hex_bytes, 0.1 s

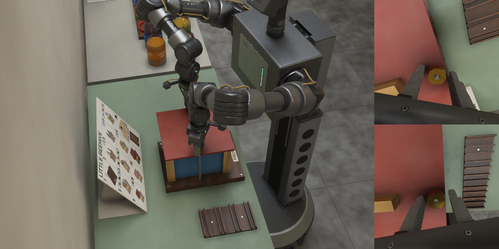R -34 1387 1388, 0 100 0, -33 0 95, 42. L 5 1388 1167, 0 100 0, -36 0 -93, 42. Base. Camera 2382, -2 73 68, 100 3 0

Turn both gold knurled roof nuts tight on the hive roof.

7F88018028088035549E08008008008067FB5559E0800800800
